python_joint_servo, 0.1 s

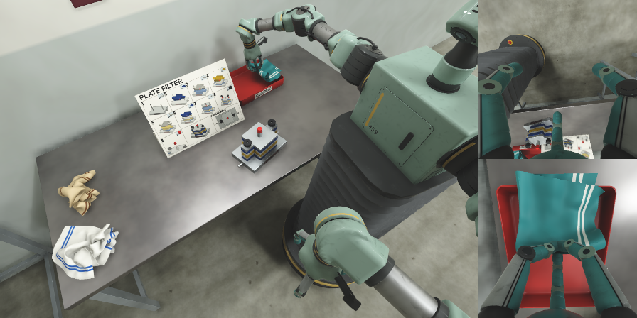R joints 110 99 -130 56 -122 97 37, 127 -797 93, -26 -4 -96, 28 95 -12, 0, tips 0 -5 146, 5 3 146, -11 7 146. L joints 98 45 -87 114 -121 117 62, 442 199 270, 0 0 -100, 86 51 0, 120, tips 0 68 146, 59 -34 147, -59 -34 146. Torso joints 463. Base. Camera 625 258 913, -18 -54 -82, -92 38 -5
right.servo_j([1.923, 1.731, -2.278, 0.978, -2.138, 1.686, 0.649])
right.gripper.move(0.000)
right.move_thumb(0.000, -0.005, 0.146)
right.move_index(0.005, 0.003, 0.146)
right.move_middle(-0.011, 0.007, 0.146)
left.servo_j([1.705, 0.781, -1.519, 1.998, -2.105, 2.039, 1.077])
left.gripper.move(0.120)
left.move_thumb(0.000, 0.068, 0.146)
left.move_index(0.059, -0.034, 0.147)
left.move_middle(-0.059, -0.034, 0.146)
torso.move(0.463)
base.move(0.000, 0.000, 0.000)

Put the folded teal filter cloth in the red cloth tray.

right.servo_j([1.927, 1.697, -2.337, 0.967, -2.096, 1.658, 0.680])
right.gripper.move(0.042)
right.move_thumb(0.000, 0.024, 0.123)
right.move_index(-0.030, -0.018, 0.109)
right.move_middle(0.025, -0.015, 0.112)
